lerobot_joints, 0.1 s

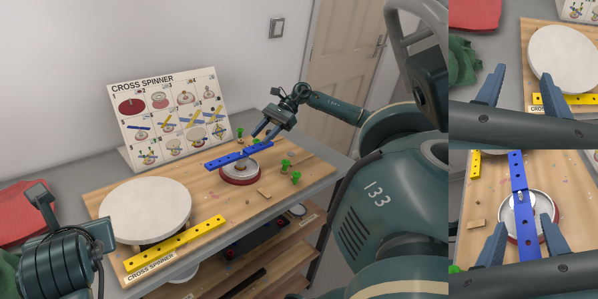R joints -18 67 29 104 -63 73 -60, 410 -374 125, 40 72 -57, 87 -49 1, 45. L joints 46 48 -26 108 -109 68 -2, 560 206 190, 62 -52 -58, -64 -77 0, 47. Torso joints 336. Base. Camera 200 411 588, 33 -77 -54, -91 -41 3
{"right_j1.pos": -17.8, "right_j2.pos": 66.9, "right_j3.pos": 28.6, "right_j4.pos": 104.4, "right_j5.pos": -62.9, "right_j6.pos": 73.3, "right_j7.pos": -59.6, "right_grip.pos": 41, "left_j1.pos": 45.9, "left_j2.pos": 48.4, "left_j3.pos": -26.3, "left_j4.pos": 108.1, "left_j5.pos": -109.3, "left_j6.pos": 68.1, "left_j7.pos": -2.3, "left_grip.pos": 43, "t1.pos": 335.9, "forward.pos": 0.0, "left.pos": 0.0, "turn_left.pos": 0.0}

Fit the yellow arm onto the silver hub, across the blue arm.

{"right_j1.pos": -17.2, "right_j2.pos": 69.1, "right_j3.pos": 33.8, "right_j4.pos": 104.6, "right_j5.pos": -60.7, "right_j6.pos": 77.1, "right_j7.pos": -55.6, "right_grip.pos": 41, "left_j1.pos": 45.9, "left_j2.pos": 48.4, "left_j3.pos": -26.3, "left_j4.pos": 108.1, "left_j5.pos": -109.3, "left_j6.pos": 68.1, "left_j7.pos": -2.3, "left_grip.pos": 43, "t1.pos": 335.9, "forward.pos": 0.0, "left.pos": 0.0, "turn_left.pos": 0.0}
